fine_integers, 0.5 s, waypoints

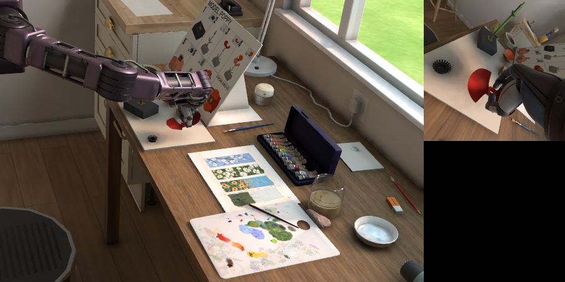R 548 -214 48, 10 -1 -99, 3 100 0, 6, tips 14 25 90, 16 51 91, 5 37 56, -8 34 51, -18 33 46. Base. Camera -87 -1754 992, 37 78 -51, 92 -37 10
54846,-21368,4810,530,30402,-64,586,1424,2524,9028,1553,5063,9119,542,3675,5573,-788,3373,5080,-1778,3325,4582,0,0,0

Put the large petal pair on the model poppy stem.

53167,-17860,11653,6233,29787,-240,0,1562,3018,8858,1601,4548,8962,542,3722,5444,-886,3474,4891,-1785,3426,4392,7,-51,-1
